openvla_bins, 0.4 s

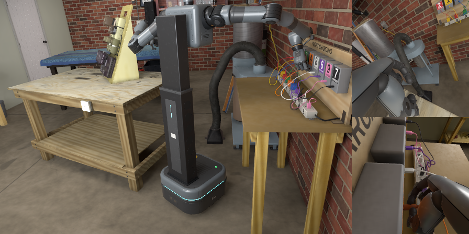R 827 -299 1589, 58 72 39, -45 68 -57, 0, tips 13 37 107, 25 55 110, 6 45 64, -14 43 56. L -154 -578 2149, 24 91 34, -90 34 -27, 11, tips 17 -27 108, 26 -66 109, 6 -43 75, -13 -40 67. Base. Camera 1438, -8 -92 -39

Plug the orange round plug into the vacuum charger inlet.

128 128 128 128 128 128 37 126 104 138 130 154 138 128 127 135 128 126 134 128 128 128 128 128 128 30 128 128 128 128 128 128 128 128 128 128 128 128 128 128 128
